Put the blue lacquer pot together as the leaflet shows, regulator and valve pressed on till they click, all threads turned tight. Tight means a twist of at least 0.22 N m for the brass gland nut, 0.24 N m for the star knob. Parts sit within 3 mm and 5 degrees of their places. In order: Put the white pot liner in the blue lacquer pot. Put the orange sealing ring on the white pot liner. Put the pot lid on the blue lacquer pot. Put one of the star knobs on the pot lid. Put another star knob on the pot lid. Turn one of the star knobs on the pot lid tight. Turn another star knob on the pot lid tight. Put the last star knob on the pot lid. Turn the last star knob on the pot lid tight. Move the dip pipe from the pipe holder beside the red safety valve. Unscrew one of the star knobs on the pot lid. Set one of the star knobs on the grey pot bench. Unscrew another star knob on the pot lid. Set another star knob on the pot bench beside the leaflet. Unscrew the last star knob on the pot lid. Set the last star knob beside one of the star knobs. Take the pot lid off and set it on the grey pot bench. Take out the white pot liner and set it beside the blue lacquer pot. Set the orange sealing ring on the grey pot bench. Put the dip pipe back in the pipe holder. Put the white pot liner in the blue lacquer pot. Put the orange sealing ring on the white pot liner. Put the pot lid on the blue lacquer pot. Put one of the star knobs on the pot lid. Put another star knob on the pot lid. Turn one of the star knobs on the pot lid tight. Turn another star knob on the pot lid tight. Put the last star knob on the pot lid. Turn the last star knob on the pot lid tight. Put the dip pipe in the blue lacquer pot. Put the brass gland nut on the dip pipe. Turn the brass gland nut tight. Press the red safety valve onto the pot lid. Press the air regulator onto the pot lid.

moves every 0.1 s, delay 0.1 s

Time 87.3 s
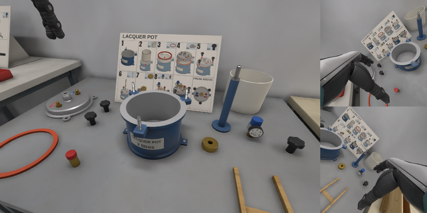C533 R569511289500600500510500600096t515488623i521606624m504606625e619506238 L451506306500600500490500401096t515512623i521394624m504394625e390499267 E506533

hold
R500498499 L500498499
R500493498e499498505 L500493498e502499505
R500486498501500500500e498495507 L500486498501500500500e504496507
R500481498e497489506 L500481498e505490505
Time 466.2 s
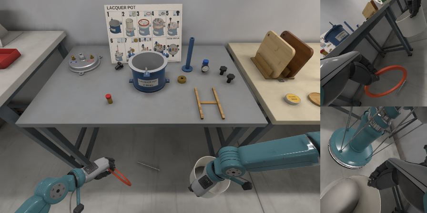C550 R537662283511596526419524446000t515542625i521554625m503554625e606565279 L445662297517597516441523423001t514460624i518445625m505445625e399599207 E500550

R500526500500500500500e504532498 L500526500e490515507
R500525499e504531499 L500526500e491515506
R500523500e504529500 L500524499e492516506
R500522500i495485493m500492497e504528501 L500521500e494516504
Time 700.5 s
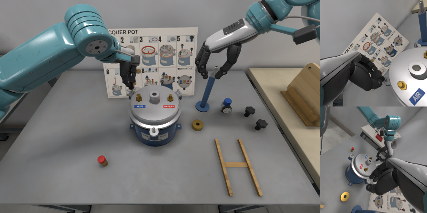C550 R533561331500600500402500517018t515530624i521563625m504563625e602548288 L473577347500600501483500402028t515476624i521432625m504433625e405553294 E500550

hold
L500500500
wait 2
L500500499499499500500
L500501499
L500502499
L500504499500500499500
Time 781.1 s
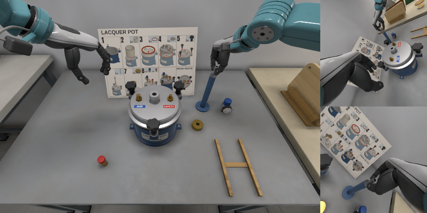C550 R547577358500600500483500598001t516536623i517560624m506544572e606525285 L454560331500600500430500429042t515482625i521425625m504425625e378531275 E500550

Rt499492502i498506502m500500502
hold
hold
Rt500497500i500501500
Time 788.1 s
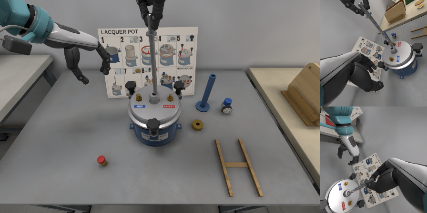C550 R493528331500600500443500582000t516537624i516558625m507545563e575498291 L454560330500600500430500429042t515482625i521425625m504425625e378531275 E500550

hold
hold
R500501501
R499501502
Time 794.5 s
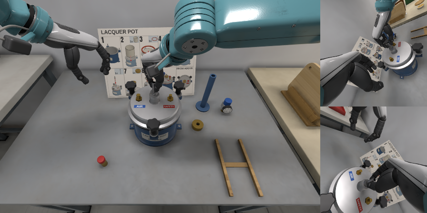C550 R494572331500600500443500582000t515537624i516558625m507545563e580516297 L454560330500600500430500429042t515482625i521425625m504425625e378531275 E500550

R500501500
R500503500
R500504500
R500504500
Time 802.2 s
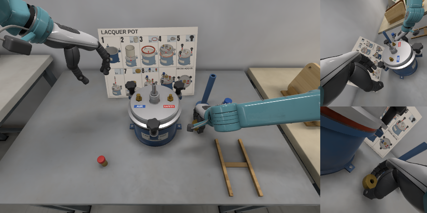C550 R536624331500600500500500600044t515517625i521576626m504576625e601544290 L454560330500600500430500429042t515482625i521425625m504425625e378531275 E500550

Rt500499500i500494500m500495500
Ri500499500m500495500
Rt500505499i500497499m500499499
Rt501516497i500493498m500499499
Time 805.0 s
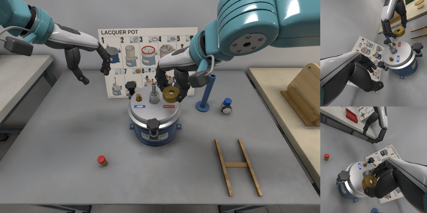C550 R501562323501600500424501565038t515520624i521573625m504572625e591511291 L454561331500600500430500429042t515482625i521425625m504425625e378531275 E500550

R478484523500484501500
R483498518501488500500
R490510511501493500500
R496516505
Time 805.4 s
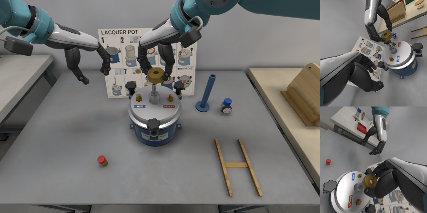C550 R494560331500600500414500550038t515520624i521573625m504572625e583515296 L454561331500600500430500429042t515482625i521425625m504425625e378531275 E500550

R499514501501499500500
R500508500
hold
hold
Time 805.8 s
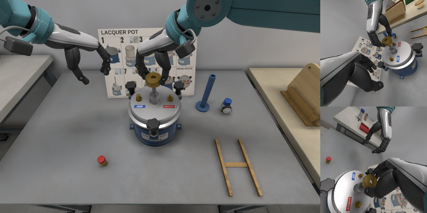C550 R493564331500600500413500550038t515520624i521573625m504572625e583517297 L454561331500600500430500429042t515482625i521425625m504425625e378531275 E500550

hold
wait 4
R500500499499500500500
R500502499
R500504500
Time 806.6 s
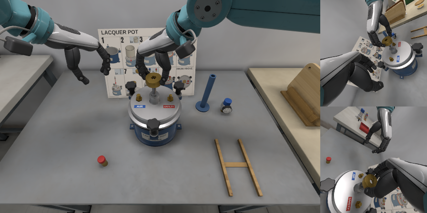C550 R493564331500600500413500550038t515520624i521573625m504572625e583517297 L454561331500600500430500429042t515482625i521425625m504425625e378531275 E500550

R500505500
R500506500
R500506500e501501500
R500505500e500500500
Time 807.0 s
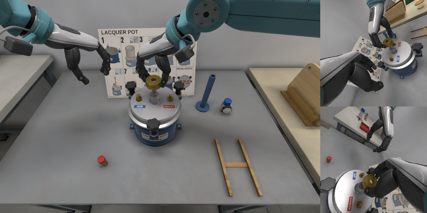C550 R493567331500600500413500550038t515520624i521573625m504572625e583518297 L454561331500600500430500429042t515482625i521425625m504425625e378531275 E500550

R500505500e501501500
R500506500e501501500
R500506500
R500505500
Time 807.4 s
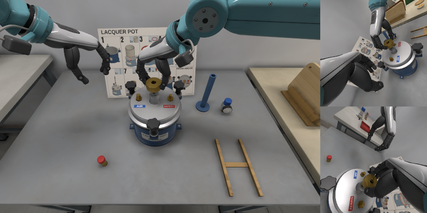C550 R493568331500600500413500550038t515520624i521573625m504572625e583518297 L454560330500600500430500429042t515482625i521425625m504425625e378531274 E500550

R500505499
R500506500
R500506500
R500506500
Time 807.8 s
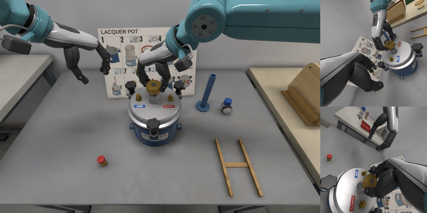C550 R493571331500600499413501550038t515520624i521573625m504572625e583519297 L454560330500600500430500429042t515482625i521425625m504425625e378531275 E500550

R500505500
R500505500
R500505500
R500505500
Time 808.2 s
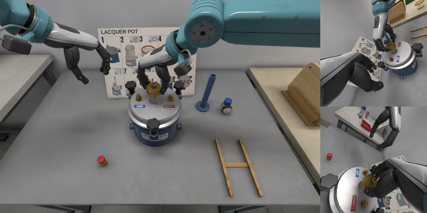C550 R493573331500600500413500550038t515520624i521573625m504572625e583520297 L454560330500600500430500429042t515482625i521425625m504425625e378531275 E500550

R500506500
R500506500
R500504500
hold
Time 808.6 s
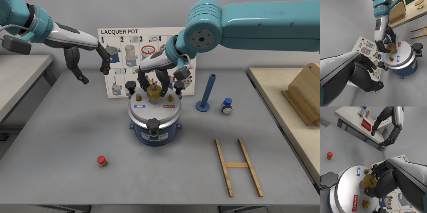C550 R493575331500600500413500550038t515520624i521573625m504572625e583521298 L454560330500600500430500429042t515482625i521425625m504425625e378531275 E500550

R500500500
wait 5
R500500500500508500500
R500500500500517500500
R500500500500531500500e492497502
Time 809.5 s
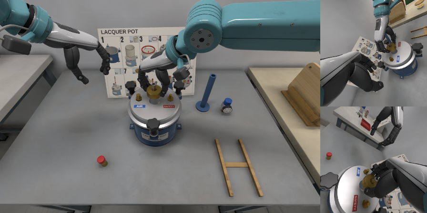C550 R493575331500600499420500559038t515520624i521573625m504572625e583520297 L454560330500600500430500429042t515482625i521425625m504425625e378531275 E500550

R499500500500543500500
R499500500500550500500
R499500500500553500500
R500500501500554500500e457489505
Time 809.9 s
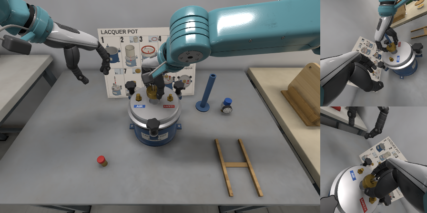C550 R493576331500600499475501597038t514519624i521573625m504572625e573517300 L454560330500600500430500429042t515482625i521425625m504425625e378531275 E500550

R500500501500553500500
R500500501500537500500
R499500501500516499500
hold
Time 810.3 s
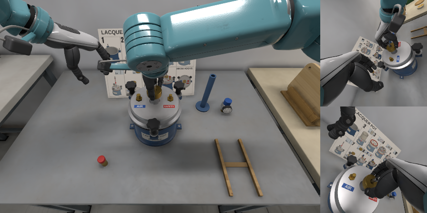C550 R493576331499600500526501597038t513519624i521572625m504572625e560516301 L454560330500600500430500429042t515482625i521425625m504425625e378531275 E500550

hold
R500500501500500500500t505522495m501495499 L491500496
L482500492
L470500486
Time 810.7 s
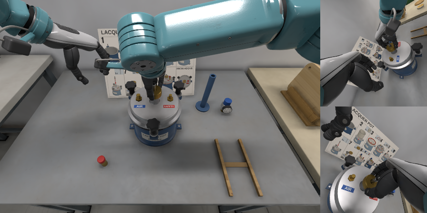C550 R493576331499600500527500596038t514519624i521572625m504572625e559516301 L450560329500600500430500429042t515482625i521425625m504425625e376531272 E500550

L460501482
L455501480
L456501480
L465500484
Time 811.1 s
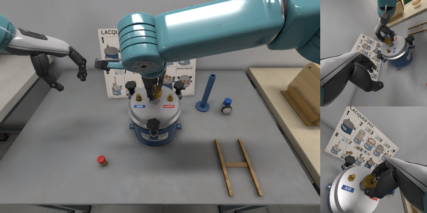C550 R493576331499600500527500596038t514519625i521572625m505572625e559516301 L433561321501600500430501429042t515482625i521425625m504425625e367533255 E500550

L476500489
L488501495
hold
hold
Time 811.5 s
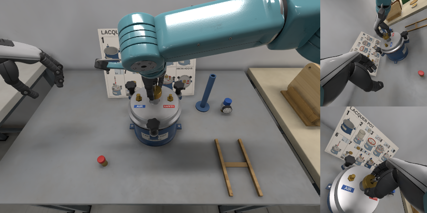C550 R493576331499600500527500596038t514519625i521572625m505572625e559516301 L426561318501600500430500429042t515482625i521425625m504425625e365534249 E500550

L500500501
hold
Rt505522495m500495499
hold
L499500501
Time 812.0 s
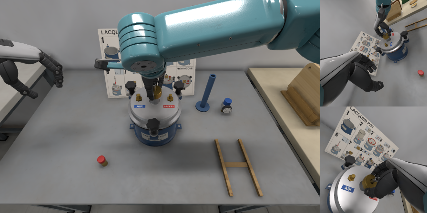C550 R493576331499600500527500596038t514519625i521572625m504572625e559516301 L426560318501600500430500429042t515482625i521425625m504425625e365534249 E500550

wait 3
R499501501t502512498i500493499m500497499
Rt499500500i500499500m500499500
Rt500499500i500501500m500501500
R499500501500499500500t500499500i500502500m500502500
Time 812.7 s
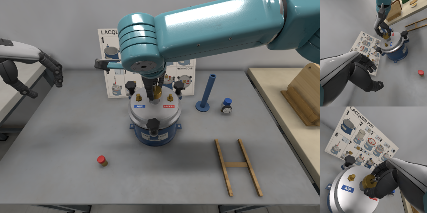C550 R493576331499600500527500596040t514517625i521573626m504572625e559516301 L426560318500600500430500429042t515482625i521425625m504425625e365534249 E500550

R500500502500493500500t501499500i500503500m500503500
R501500504500487500500t501498500i500503500m500503500
R501501505500483500500t501493500i500508500m500509500
R500501505500483500500t501488499i500512500m500513500
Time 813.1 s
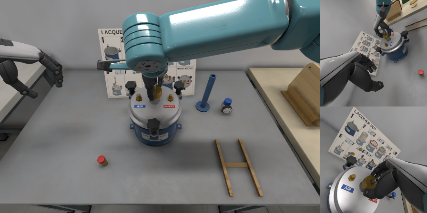C550 R493576332499600500515500599048t515513625i521576626m504575625e563516301 L426560318501600500430500429042t515482625i521425625m504425625e365534249 E500550

R499500505500483500500t500483499i500516500m500517500e514501499
R499500505500483500500t500482499i500517500m500518500e515499498
R499500505500483500500t500490500
R498500504500483500500t500497500
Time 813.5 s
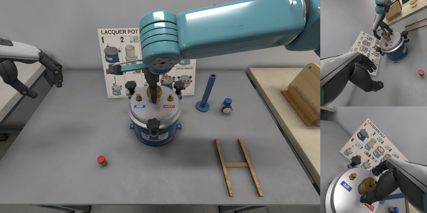C550 R493576334500600500490500599087t515494624i521596626m504596626e569517300 L426560318501600500430500429042t515482625i521425625m504425625e365534249 E500550

R497500504500483500500t500502501
R496500504500484500500t500502500
R497500505500490500500t500501500
R496500506
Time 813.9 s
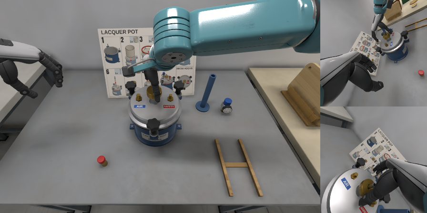C550 R492576336500600500467500594090t515494625i521599626m504599625e572519300 L426560318501600500430500429042t515482625i521425625m504425625e365534249 E500550

R486500506
R476500507
R477500516t502506502
R486500526t500509503
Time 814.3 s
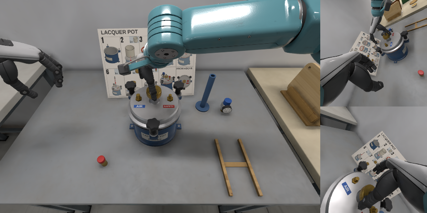C550 R485576339500600500465500594096t516488623i521599626m504599625e565520302 L426560318500600500430500429042t515482625i521425625m504425625e365534249 E500550

R502501529t498510503e495503501
R516501525t495509502e507501500
R527501514t491506500
R530501500t490500499
